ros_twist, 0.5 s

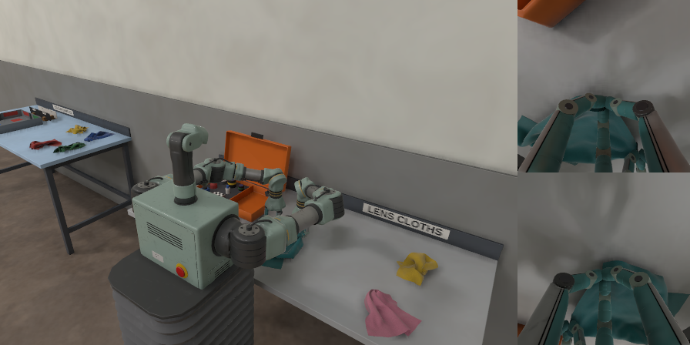R 591 -99 43, 0 0 -100, -100 4 0, 0, tips 0 -8 144, 7 -1 142, -6 5 143. L 596 47 42, -1 0 -100, 100 -3 -1, 0, tips 0 8 144, 7 0 143, -7 -5 144. Base. Camera -569 -685 966, 74 52 -43, 58 -81 1

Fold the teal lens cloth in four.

right_twist: {linear: {x: 0.044, y: -0.001, z: -0.023}, angular: {x: 0.00, y: 0.00, z: 0.00}}
right_gripper: {position: 0.000}
right_thumb: {thumb_x: 0.000, thumb_y: 0.000, thumb_z: 0.000}
right_index: {index_x: 0.000, index_y: 0.000, index_z: 0.000}
right_middle: {middle_x: 0.000, middle_y: 0.000, middle_z: 0.000}
left_twist: {linear: {x: 0.044, y: -0.002, z: -0.023}, angular: {x: 0.00, y: 0.00, z: 0.00}}
left_gripper: {position: 0.000}
left_thumb: {thumb_x: 0.000, thumb_y: 0.000, thumb_z: 0.000}
left_index: {index_x: 0.000, index_y: 0.000, index_z: 0.000}
left_middle: {middle_x: 0.000, middle_y: 0.000, middle_z: 0.000}
cmd_vel: {linear: {x: 0.000, y: 0.000}, angular: {z: 0.000}}
